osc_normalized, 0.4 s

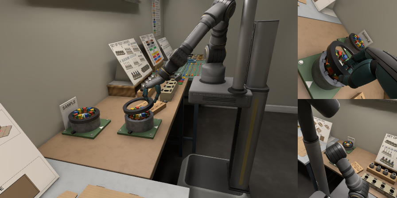R 312 398 954, 7 2 -100, 93 35 7, 12, tips 13 28 104, 18 53 105, 3 53 106. Base. Camera 76 1114 1274, 30 -87 -38, -95 -31 -5

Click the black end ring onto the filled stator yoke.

[0.022, 0.023, -0.132, 0.050, -0.005, -0.018, 1.00, 0.000, 0.000, 0.000, 0.000, 0.000, 0.000, 0.000, 0.000, 0.000, 0.000, 0.000, 0.000]
